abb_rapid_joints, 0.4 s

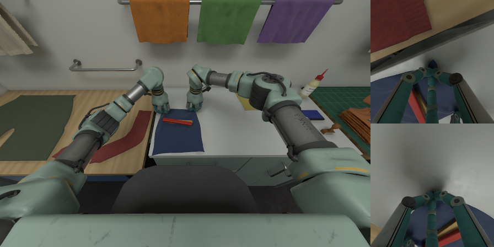R joints 86 10 -100 63 -122 87 27, 631 -51 440, 15 0 -99, -99 -6 -15, 0, tips 0 -6 147, 8 7 148, -6 2 143. L joints 63 17 -54 73 97 -126 -85, 610 130 440, 10 -1 -100, 98 15 9, 0, tips 0 6 147, 6 -3 147, -9 -6 148. Torso joints 343. Base. Head 0 52. Camera 103 0 969, 62 0 -79, 0 -100 0
T_ROB_R: MoveAbsJ [85.6,10.4,-100.1,63.4,-121.5,86.7,26.6], vmax, fine, tool0;
T_ROB_R: g_MoveTo 0.0;
T_ROB_R: Set_thumb [0.0,-6.0,147.4];
T_ROB_R: Set_index [7.9,6.9,147.7];
T_ROB_R: Set_middle [-5.6,1.9,142.5];
T_ROB_L: MoveAbsJ [62.9,16.8,-53.7,73.0,96.9,-126.5,-84.9], vmax, fine, tool0;
T_ROB_L: g_MoveTo 0.0;
T_ROB_L: Set_thumb [0.0,6.0,147.4];
T_ROB_L: Set_index [6.5,-2.9,146.6];
T_ROB_L: Set_middle [-8.8,-6.0,147.8];
Set_torso [342.7];
Set_base [0.0,0.0,0.0];
Set_head [-0.1,51.7];

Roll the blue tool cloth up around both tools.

T_ROB_R: MoveAbsJ [85.3,9.6,-99.8,60.0,-122.5,84.7,26.5], vmax, fine, tool0;
T_ROB_R: g_MoveTo 9.1;
T_ROB_R: Set_thumb [0.0,11.8,136.6];
T_ROB_R: Set_index [-15.1,-9.1,130.7];
T_ROB_R: Set_middle [6.9,-4.3,133.9];
T_ROB_L: MoveAbsJ [63.3,14.9,-52.8,69.2,92.3,-123.3,-90.2], vmax, fine, tool0;
T_ROB_L: g_MoveTo 14.5;
T_ROB_L: Set_thumb [0.0,-12.6,136.5];
T_ROB_L: Set_index [-14.2,8.3,131.9];
T_ROB_L: Set_middle [15.2,8.0,130.8];
Set_base [-0.1,-0.1,0.0];
